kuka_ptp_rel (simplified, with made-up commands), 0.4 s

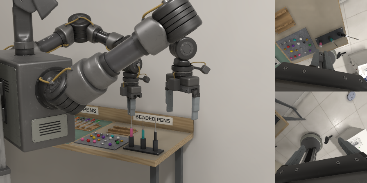R joints 143 46 -128 122 -75 31 158, 427 -347 278, 0 0 -100, 0 -100 0, 110. L joints 114 10 -116 93 -67 23 -19, 543 100 162, 0 0 -100, -19 -98 0, 14. Torso joints 669. Camera -478 -1349 640, 58 79 -21, 81 -59 -1

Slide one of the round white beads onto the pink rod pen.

R: PTP_REL {A1 0.08, A2 0.11, A3 0.00, A4 0.12, A5 -0.02, A6 -0.01, A7 0.03}
L: PTP_REL {A1 -4.04, A2 -0.20, A3 -1.04, A4 0.01, A5 1.71, A6 -4.07, A7 0.38}
L: GRIP(11.5)
